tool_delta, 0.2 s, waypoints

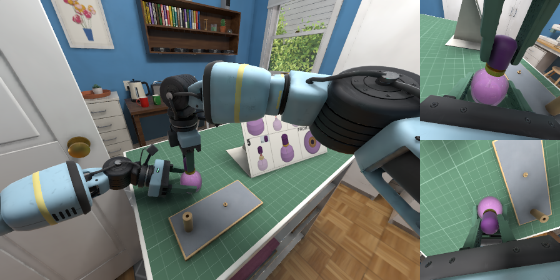R -65 271 330, 0 100 1, 40 0 -92, 32. L -61 340 331, 94 30 18, 19 -1 -98, 70. Base. Camera 372, 0 50 87, 100 0 0

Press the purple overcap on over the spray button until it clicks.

R500500510500500500468 L498500501500500500490 B500500500
